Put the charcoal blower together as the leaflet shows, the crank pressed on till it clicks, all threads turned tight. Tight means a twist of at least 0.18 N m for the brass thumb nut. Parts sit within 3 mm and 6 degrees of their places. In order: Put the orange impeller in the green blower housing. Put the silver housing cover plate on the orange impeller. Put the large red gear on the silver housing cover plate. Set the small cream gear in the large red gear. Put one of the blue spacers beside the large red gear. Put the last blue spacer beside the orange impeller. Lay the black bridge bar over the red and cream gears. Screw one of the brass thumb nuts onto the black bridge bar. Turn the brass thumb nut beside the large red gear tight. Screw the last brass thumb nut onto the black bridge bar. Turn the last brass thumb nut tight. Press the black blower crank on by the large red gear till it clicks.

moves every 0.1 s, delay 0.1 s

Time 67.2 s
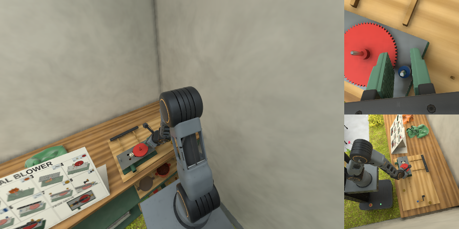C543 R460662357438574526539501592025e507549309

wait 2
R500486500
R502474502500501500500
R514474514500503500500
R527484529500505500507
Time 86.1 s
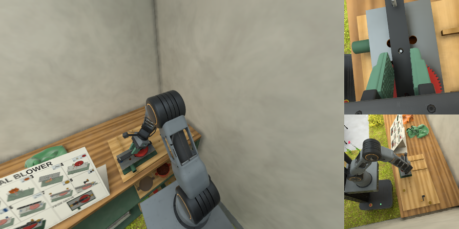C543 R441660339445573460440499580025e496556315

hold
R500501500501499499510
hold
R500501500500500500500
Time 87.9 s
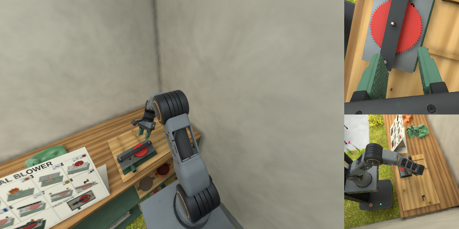C543 R457650361474585454411498546042e500559321

R533508549510473497500
R533509549511473498500
R533510550511473498500
R532511550511473499500
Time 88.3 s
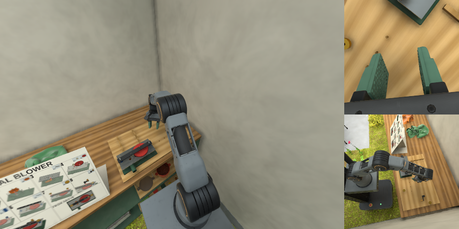C543 R471653382495592461400498509042e500568331

R531512550511473501500
R531512550511473502500
R530513549511473503500
R529515549510473504500
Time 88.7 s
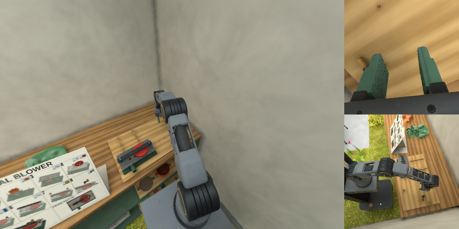C543 R484657403506597476404499471042e503578339

R529517549510473505500
R529519547510474506500
R526521544509475506500
R519522534506480505500
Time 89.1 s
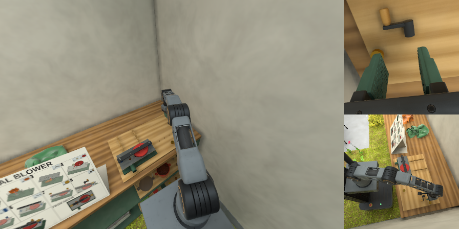C543 R496663423505600493422499437042e509591346

R512522523504486504500
R506514511503493502500
hold
hold
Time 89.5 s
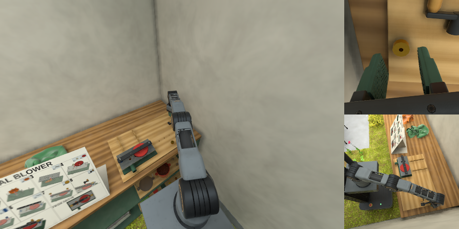C543 R502671433500600499437500422042e513606350

hold
R499509500500499500500
R499516501
R499519501
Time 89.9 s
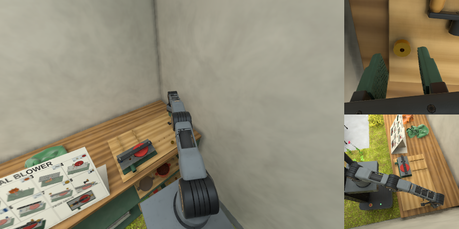C543 R502672433500600500438500422042e513606351

R499517501
R500513500
R500509500
R500505500
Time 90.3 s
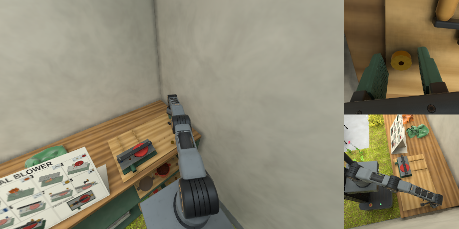C543 R502679434500600500438500421042e512612351

hold
hold
hold
R501498499
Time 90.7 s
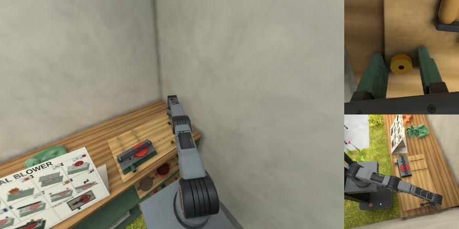C543 R502680434500600500438500421042e512613351

R501498499499501500460
R501498499499501500460
R500500500500500500460
R500499500
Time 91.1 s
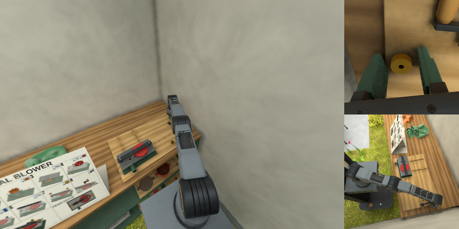C543 R502680433500600499438499422042e512613351

hold
R500500500500500500465
hold
hold
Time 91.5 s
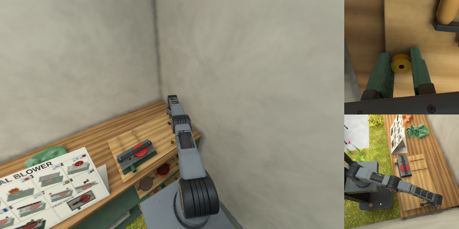C543 R502680433500600500438500422025e512612351

hold
hold
R500490500
R499480498500498500500
R495468490500490500500
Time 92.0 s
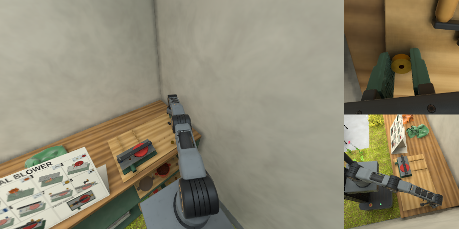C543 R502677433500600500438500422025e512611351

R490464480499481500500
R484464469499475500500
R480471461499473500500
R478477456500472500500
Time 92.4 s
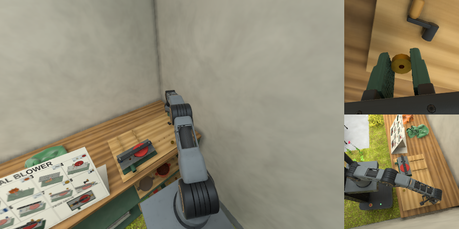C543 R497663424500600500463500407025e511589346

R478482454500472500500
R477485453499472500500
R476487453499473500500
R476489453499472500500
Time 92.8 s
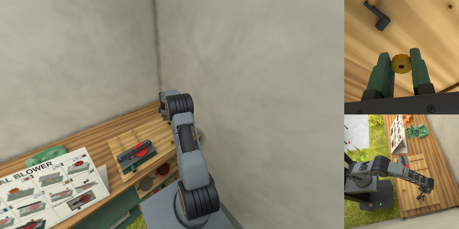C543 R488656404500600500502500400025e507568333

R476491452499472500500
R476492452499473500500
R475494452499473500500
R475495453499472500500
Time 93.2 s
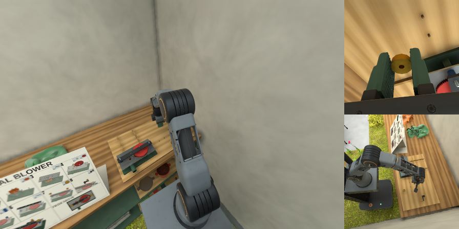C543 R478652384500600500541500409025e505556320

R476497453499472500500
R476499453499473500500
R477501455499474500500
R482504465499480500500
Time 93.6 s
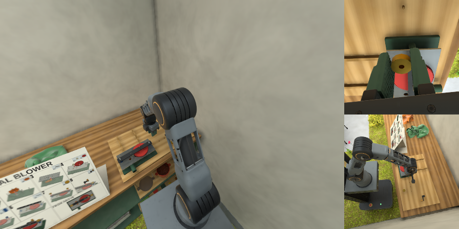C543 R468651364500600499573499432025e502550308

R487506476499488501500
R493504488499494501500
R497501496500498500500
hold
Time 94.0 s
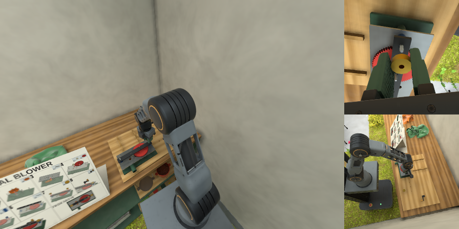C543 R463653355500600499584499445025e501548303

hold
R500500501
R500502501
R500504500
R500505500501500501500
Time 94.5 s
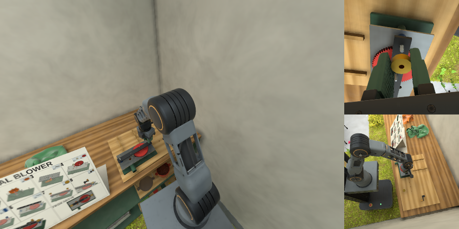C543 R463653355500600499583499445025e501548304

R500505500
R501505500
R500505500
R500505500
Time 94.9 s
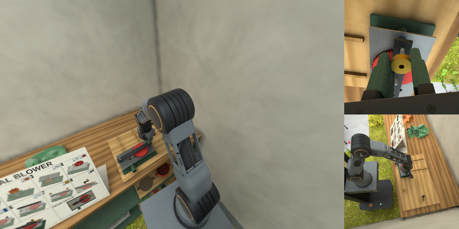C543 R463655355500600500583500445025e500548304

R500505500
R500505500
R500505500
R500506500
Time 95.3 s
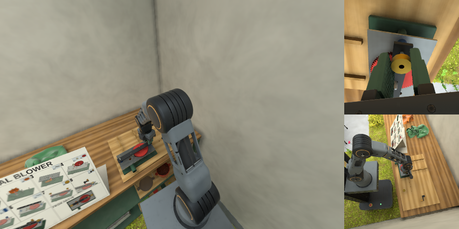C543 R463657355500600500583500445025e499549305

R500505500
R500505500500500501500
R499505500
R500500500500500500500
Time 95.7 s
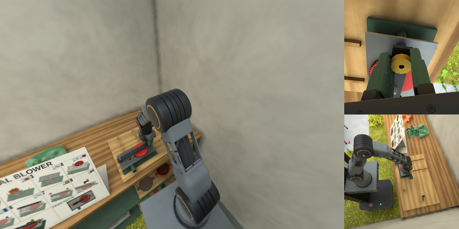C543 R463659355499600500583500445025e499550306

hold
hold
hold
hold
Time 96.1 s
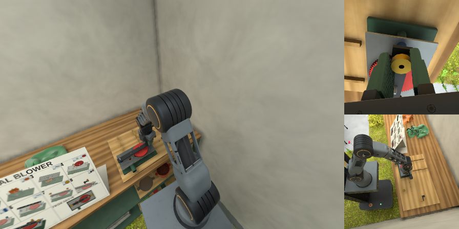C543 R463659355499600500583501445024e499550306

hold
R499500500500523500500
R499500500500545500500
R499500500500554500500
R499500500500555500500
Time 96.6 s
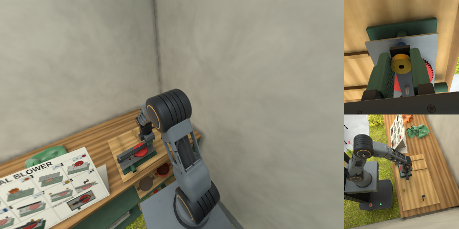C543 R463659355499600500554500416024e499550306

R499500500500555501500
R499500500500555501500
R499500500500556500500
R499500500499556500500
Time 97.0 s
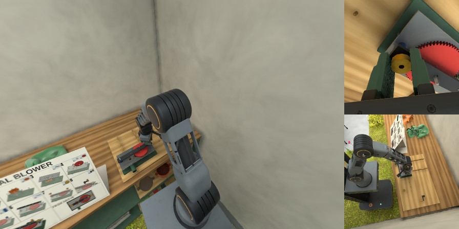C543 R463659355500600500478500403024e499550306

R499500500499555501500
R499500500500555501500
R499500500500555500500
R499500500500555500500
